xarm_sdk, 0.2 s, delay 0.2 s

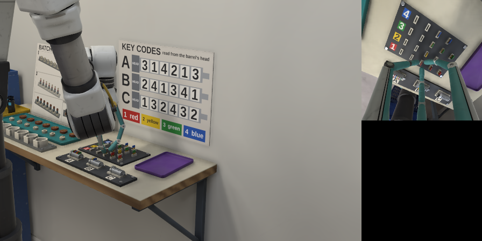R 458 71 32, 0 0 -100, -8 -100 0, 16, tips 0 -14 199, 13 7 199, -12 7 199. Camera -488 -880 524, 79 55 -28, 58 -81 3
arm.set_servo_cartesian([457.9, 70.5, 31.5, -179.9, 0.0, -4.4])
arm.set_gripper_position(76)
arm.move_thumb(0.0, -14.4, 199.5)
arm.move_index(12.5, 6.7, 199.0)
arm.move_middle(-12.1, 7.2, 199.1)

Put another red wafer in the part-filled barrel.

arm.set_servo_cartesian([458.0, 69.9, 28.7, -179.9, -0.2, -4.4])
arm.set_gripper_position(53)
arm.move_thumb(0.0, -9.4, 199.5)
arm.move_index(9.5, 5.8, 199.0)
arm.move_middle(-9.1, 5.2, 199.1)
